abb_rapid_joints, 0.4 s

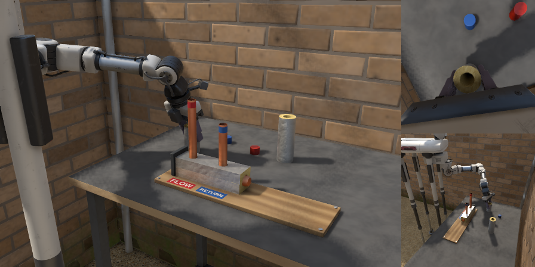R joints -22 90 97 112 -70 -72 120, 685 -300 54, 29 -20 -93, -56 -83 1, 46. Torso joints 676. Base. Camera -423 -567 483, 92 20 -35, 21 -98 -2
MoveAbsJ [-22.1,90.4,96.7,112.4,-69.9,-72.3,119.9], vmax, fine, tool0;
g_MoveTo 46.1;
Set_torso [675.6];
Set_base [0.0,0.0,0.0];

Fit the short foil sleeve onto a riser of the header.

MoveAbsJ [-22.2,91.0,95.7,112.6,-70.9,-73.0,120.1], vmax, fine, tool0;
g_MoveTo 44.1;
Set_base [-0.1,-0.2,0.0];
